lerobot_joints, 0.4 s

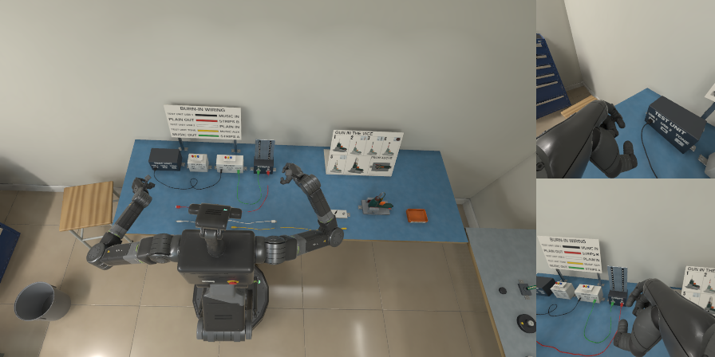R joints 35 57 7 129 78 -95 63, 386 -267 404, 10 56 -82, 98 -18 0, 13, tips 18 27 106, 17 67 108, 6 44 74, -10 40 66, -22 39 60. L joints -7 65 -3 118 19 -62 116, 460 438 171, 58 -27 -77, -42 -91 0, 13, tips 17 -27 107, 17 -67 108, 7 -44 74, -10 -40 66, -22 -39 59. Torso joints 368. Base. Camera -361 -133 1710, 49 -5 -87, 0 -100 5
{"right_j1.pos": 34.9, "right_j2.pos": 56.8, "right_j3.pos": 7.5, "right_j4.pos": 129.0, "right_j5.pos": 78.1, "right_j6.pos": -95.4, "right_j7.pos": 63.3, "right_grip.pos": 14, "right_thumb_x.pos": 17.7, "right_thumb_y.pos": 26.9, "right_thumb_z.pos": 106.4, "right_index_x.pos": 17.3, "right_index_y.pos": 67.0, "right_index_z.pos": 107.6, "right_middle_x.pos": 6.5, "right_middle_y.pos": 43.5, "right_middle_z.pos": 73.9, "right_ring_x.pos": -9.9, "right_ring_y.pos": 40.1, "right_ring_z.pos": 66.3, "right_little_x.pos": -21.6, "right_little_y.pos": 38.8, "right_little_z.pos": 59.6, "left_j1.pos": -7.0, "left_j2.pos": 64.6, "left_j3.pos": -3.0, "left_j4.pos": 117.8, "left_j5.pos": 18.7, "left_j6.pos": -62.0, "left_j7.pos": 115.8, "left_grip.pos": 14, "left_thumb_x.pos": 17.3, "left_thumb_y.pos": -27.3, "left_thumb_z.pos": 107.0, "left_index_x.pos": 17.3, "left_index_y.pos": -67.5, "left_index_z.pos": 108.0, "left_middle_x.pos": 6.5, "left_middle_y.pos": -44.1, "left_middle_z.pos": 73.6, "left_ring_x.pos": -10.0, "left_ring_y.pos": -40.0, "left_ring_z.pos": 66.0, "left_little_x.pos": -21.6, "left_little_y.pos": -39.4, "left_little_z.pos": 59.4, "t1.pos": 367.8, "forward.pos": 0.0, "left.pos": 0.0, "turn_left.pos": 0.0}

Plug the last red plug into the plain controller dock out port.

{"right_j1.pos": 34.9, "right_j2.pos": 56.8, "right_j3.pos": 7.5, "right_j4.pos": 129.0, "right_j5.pos": 78.1, "right_j6.pos": -95.4, "right_j7.pos": 63.3, "right_grip.pos": 14, "right_thumb_x.pos": 17.6, "right_thumb_y.pos": 26.1, "right_thumb_z.pos": 106.2, "right_index_x.pos": 17.2, "right_index_y.pos": 66.9, "right_index_z.pos": 108.0, "right_middle_x.pos": 5.7, "right_middle_y.pos": 43.1, "right_middle_z.pos": 73.8, "right_ring_x.pos": -9.9, "right_ring_y.pos": 40.1, "right_ring_z.pos": 65.7, "right_little_x.pos": -20.9, "right_little_y.pos": 38.9, "right_little_z.pos": 59.0, "left_j1.pos": -7.0, "left_j2.pos": 64.6, "left_j3.pos": -3.0, "left_j4.pos": 117.8, "left_j5.pos": 18.6, "left_j6.pos": -62.0, "left_j7.pos": 115.8, "left_grip.pos": 14, "left_thumb_x.pos": 17.6, "left_thumb_y.pos": -26.7, "left_thumb_z.pos": 107.0, "left_index_x.pos": 17.3, "left_index_y.pos": -67.5, "left_index_z.pos": 108.0, "left_middle_x.pos": 6.5, "left_middle_y.pos": -44.1, "left_middle_z.pos": 73.7, "left_ring_x.pos": -10.1, "left_ring_y.pos": -40.7, "left_ring_z.pos": 65.2, "left_little_x.pos": -20.9, "left_little_y.pos": -39.6, "left_little_z.pos": 58.9, "t1.pos": 367.7, "forward.pos": -2.8, "left.pos": 120.5, "turn_left.pos": 2.6}
